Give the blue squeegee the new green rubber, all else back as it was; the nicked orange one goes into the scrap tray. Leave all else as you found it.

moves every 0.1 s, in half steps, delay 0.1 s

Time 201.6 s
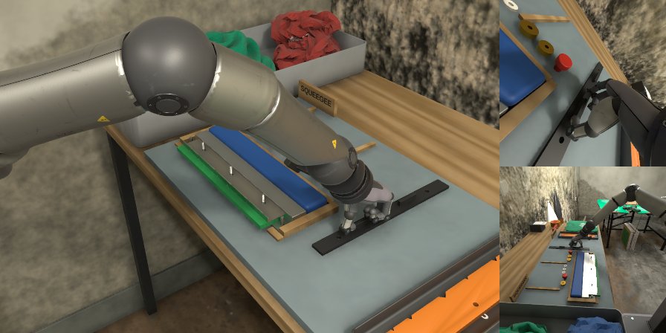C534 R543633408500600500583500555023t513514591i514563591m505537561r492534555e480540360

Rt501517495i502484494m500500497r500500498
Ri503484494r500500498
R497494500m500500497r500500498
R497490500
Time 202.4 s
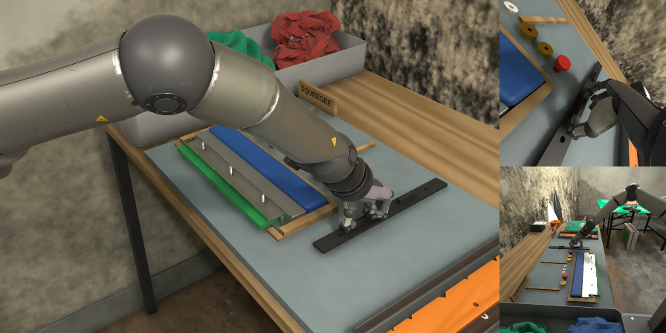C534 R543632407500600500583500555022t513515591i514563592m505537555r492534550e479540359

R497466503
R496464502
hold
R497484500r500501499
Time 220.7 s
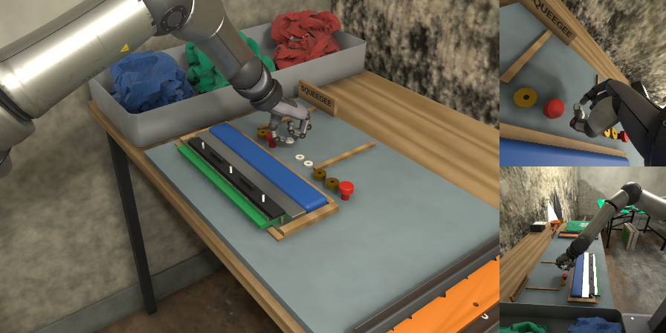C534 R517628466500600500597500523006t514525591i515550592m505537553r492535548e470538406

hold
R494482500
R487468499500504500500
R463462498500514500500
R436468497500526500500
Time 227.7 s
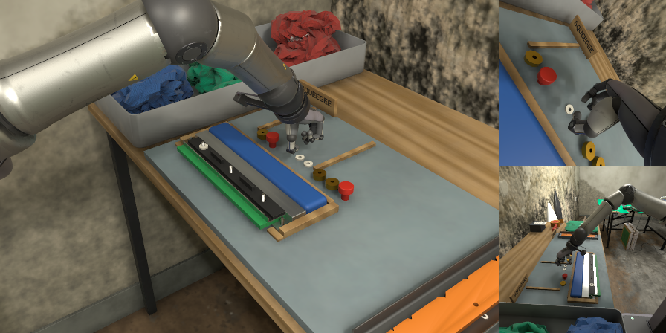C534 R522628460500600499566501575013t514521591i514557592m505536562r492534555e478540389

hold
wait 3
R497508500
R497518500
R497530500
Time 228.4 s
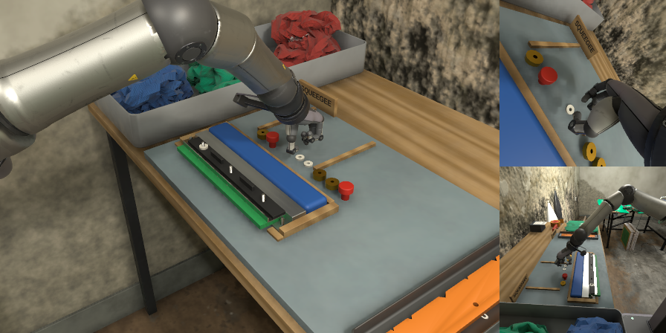C534 R522629460500600499566500575013t514521591i514557592m505536562r492534555e478541390

R497534500
R497528500501500499500
R497518500t501504500i501495500
Rt501505500i501494500
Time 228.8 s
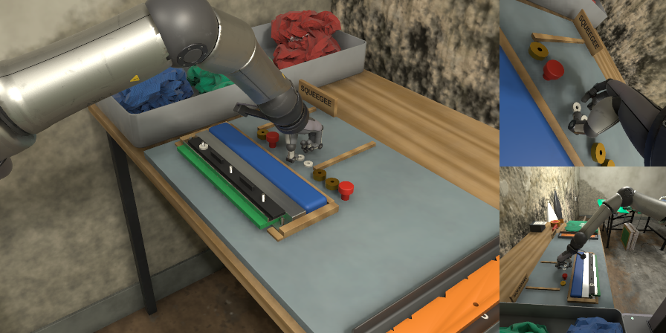C534 R522634460500600499566500575013t514521591i514557592m505536562r492534555e478543393

hold
Ri500494500
Rt500498499i500498499
Rt500501498i501496497m500500499r500500499
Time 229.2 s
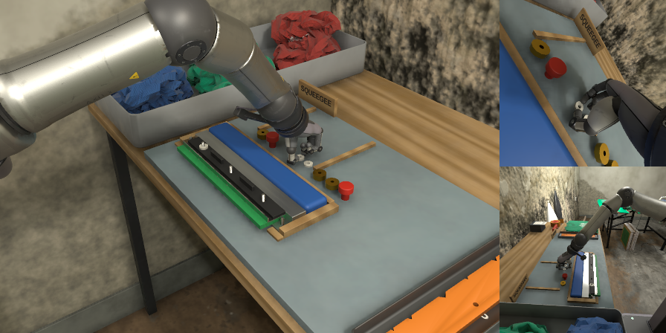C534 R522635460500600500566500575006t515525591i515552592m505536562r492534555e478543394

Rt500502498m500500498r500500498
Rt500504499m500500497
Ri500497500m500500497r500500498
R499496501m500500497r500500498
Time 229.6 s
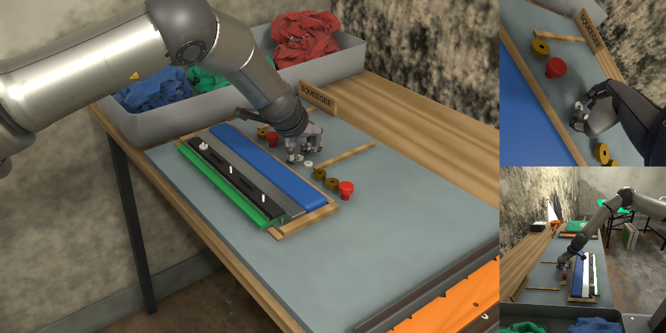C534 R522635460500600500566500575006t514525590i515550591m505536560r492534554e478543394

R499492501m500500497r500500498
R499486501r500500498
R497478500t501505498i501495498m500500498r500500498
R497472500t501506498m500500498r500500498
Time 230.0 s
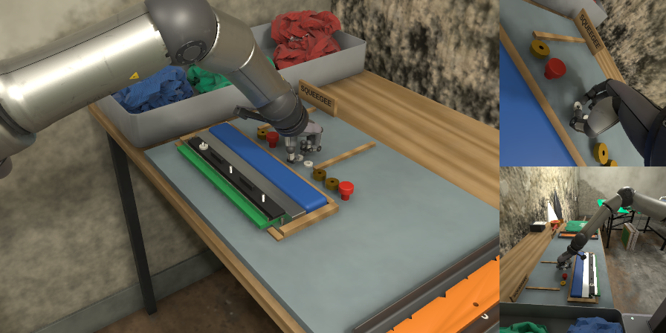C534 R522634460500600500566500575005t514525590i515550592m505536557r492534551e478542393

R497468500t501503499i501497499r500501498
R499470501m500501499
R499474501m500501500
R497482500
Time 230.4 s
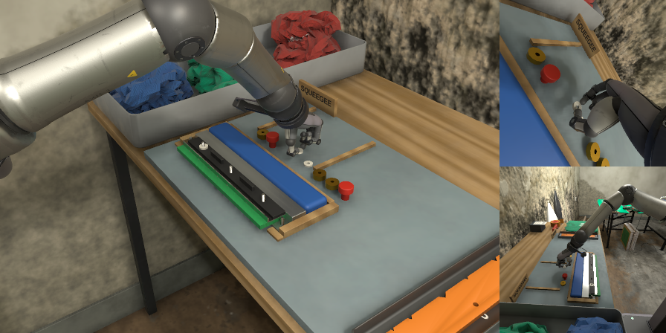C534 R522630460500600500566500575005t515525591i516550592m505537555r492535549e478540391

hold
hold
hold
hold
R499508501
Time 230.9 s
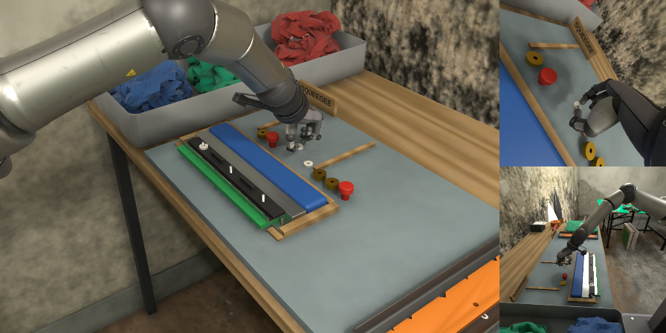C534 R522628460500600500566500575006t515525591i516550592m505537555r492535549e477539390

R499520501
R499530501e504520510
R499534501500502500500
R499528501
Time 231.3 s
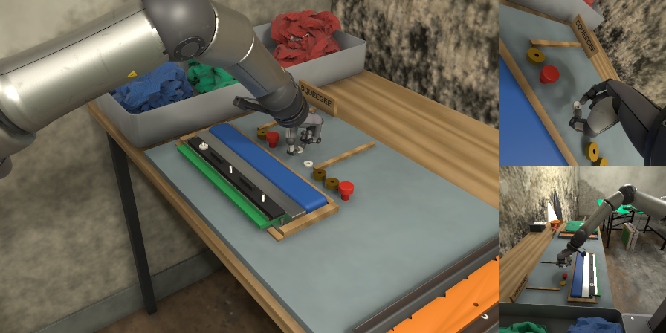C534 R522630460500600500566500575006t515525591i516550592m505537555r492535549e478541391

R497518500m500500501r500500501
R497506500500500500500t500501500i500499500m500500501
Rt500499500i500501500m500500499r500500499
Rt500497500i500502500m500500499r500500499
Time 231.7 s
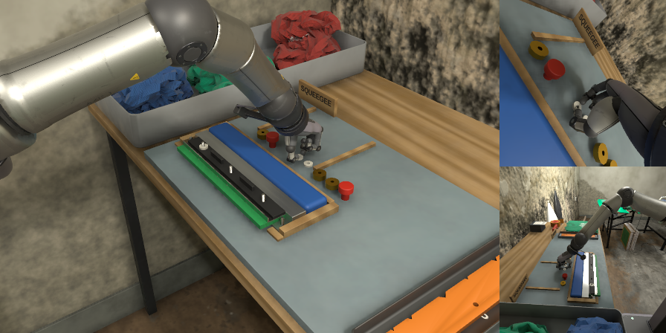C534 R522634460500600500566500575006t515525591i516550592m505537556r492535549e478543393

Rt500496500i500504500
Ri499507500m500499503r500499503
Rm500500505r500499505
Rt499500500m500500505
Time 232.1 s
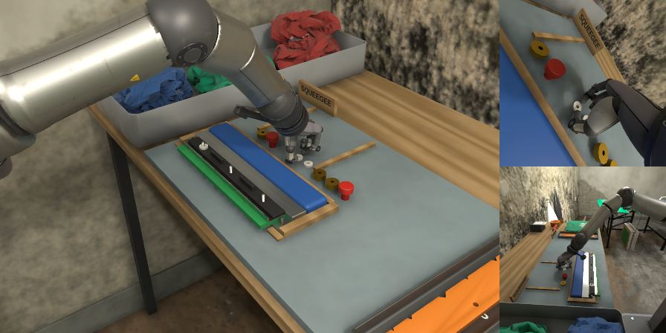C534 R522634460500600500566500575011t515522591i516553592m505537555r492535549e478543393

Rm500500504r500500504
Rm500500503
hold
R499492501
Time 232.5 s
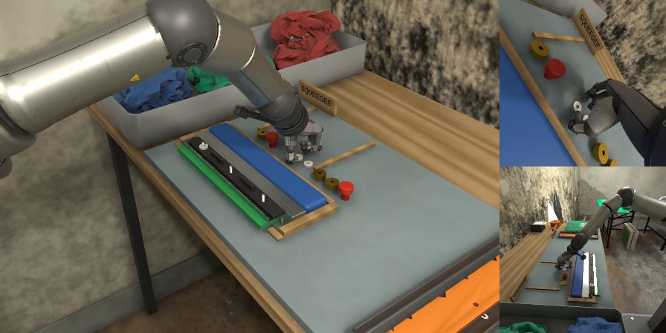C534 R522634460500600500566500575013t514522591i515557592m505537561r492534555e478543393

R499484501
R497476500
R497468500
R497466500
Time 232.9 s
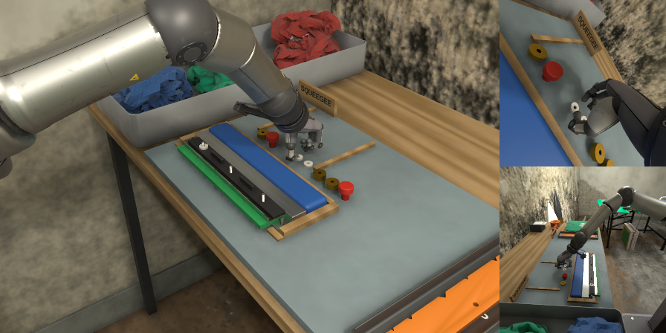C534 R522632460500600500566500575013t514522591i515557592m505537562r492534555e478542392

R493466502
hold
R493492502
R494504500
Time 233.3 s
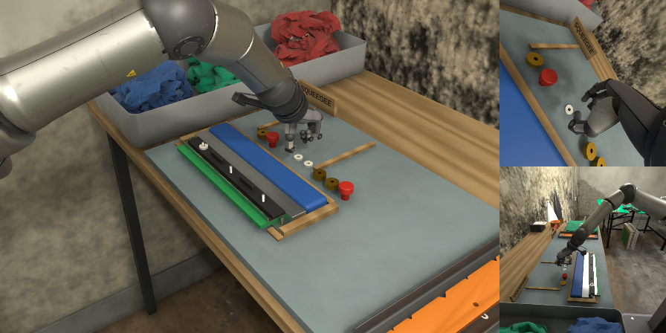C534 R522628460500600500566500575013t514522591i515557592m505537562r492534555e477539390

hold
hold
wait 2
R499498501
hold
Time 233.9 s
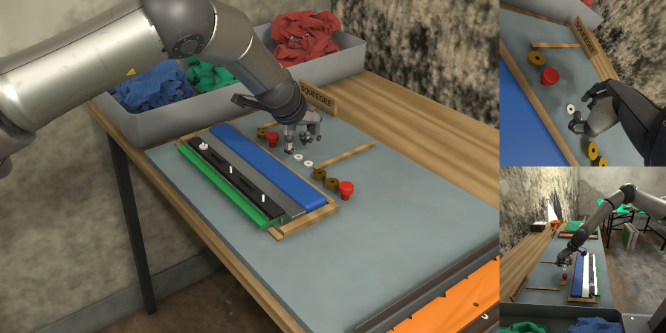C534 R521629460500600500566500575013t514522591i515557592m505537562r492534555e477539391

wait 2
R497506503500494500500
R497514503500486500500
R499526501500484500500
R500532500500488500500
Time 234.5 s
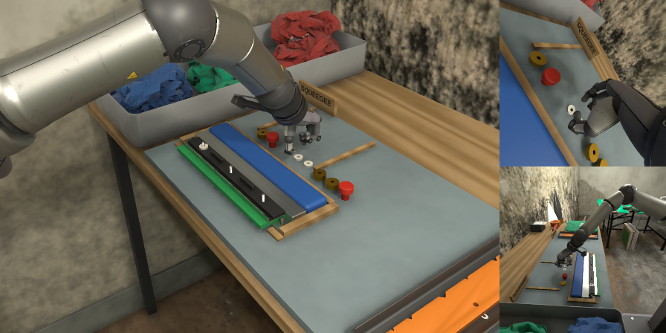C534 R521630461500600500564500577013t514522591i515557592m505537562r492534555e478541390

R499528501500492500500
R496520502t500504500i500495500
Rt500505500
Ri500494500
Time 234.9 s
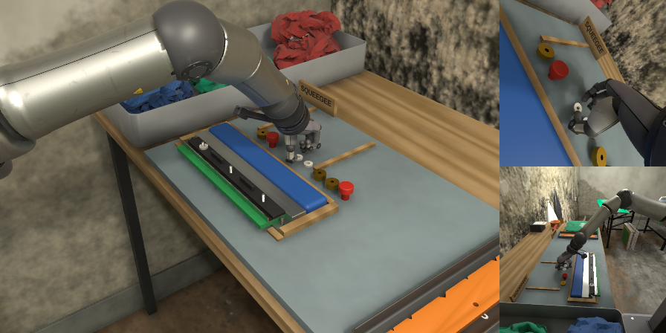C534 R522634461500600500559500580012t514522591i515556592m505537562r492534555e480545389

Ri501494500
Rt501500500i501494500
Rt500499499i500498498
Rt501502498i501497497m500500498r500500499
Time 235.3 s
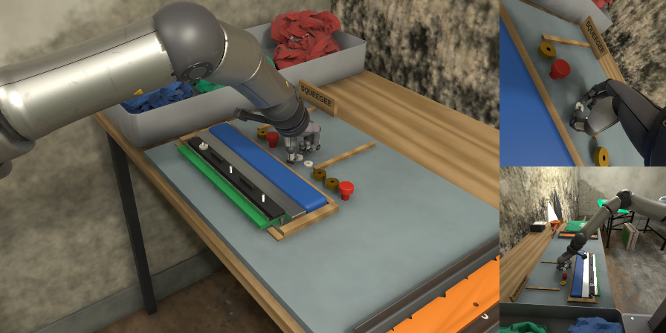C534 R521635461500600500559500581006t514525591i515551593m506537562r492534555e480546389

Rm500500497r500500498
Rt501506498i501496499
Ri500495499m500500497r500500498
R499498501i500494498m500500497r500500498
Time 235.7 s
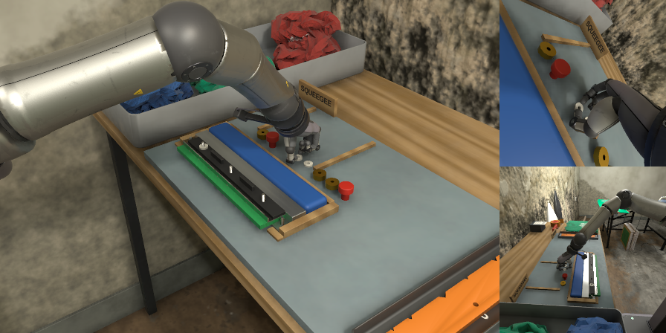C534 R521635461500600500559500581006t515525590i516550591m506537560r492534553e480546389

R499496501t501507497r500500498
R500492500
R500484500i501494497m500500498r500500498
R499478501
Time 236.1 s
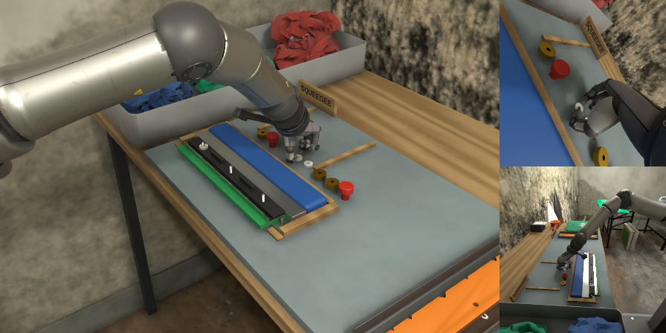C534 R521634461500600500559500581006t515525591i515550592m506537557r492534551e480546389

R497472500
R496470502m500500498r500500498
R497472500
R497474500
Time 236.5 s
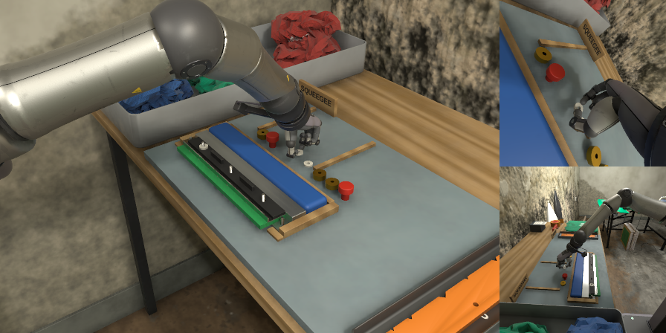C534 R522631461500600500559500580006t515525591i515550592m506537555r492534549e480544388

Rm500501499r500501499
hold
hold
hold
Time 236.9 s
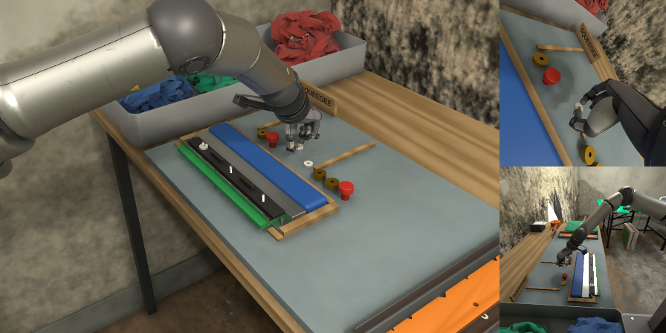C534 R522628461500600500559500581006t515525591i515550592m506538553r492535548e480542387

R494480500500504500500t500508497r499501499
R489464497500510500500
R474462492500524500500
R460472484500540500500
